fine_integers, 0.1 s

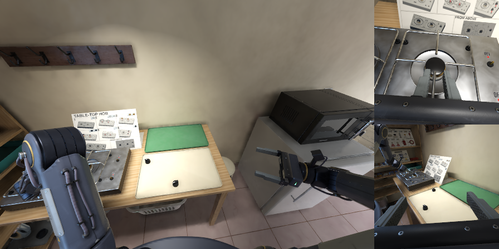R 364 -276 315, 41 90 -12, 91 -41 3, 110. L 431 580 138, 74 14 -66, 18 -98 -1, 23. Base. Camera 59 2 727, 79 1 -61, 2 -100 0
36373,-27638,31474,-16127,-10739,-14632,11000,43120,58034,13759,-27789,-2535,-12574,2294,0,0,0

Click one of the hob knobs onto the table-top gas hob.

36367,-27659,31471,-16119,-10739,-14643,11000,44464,55457,16047,-27262,-3915,-12395,2294,0,1,1
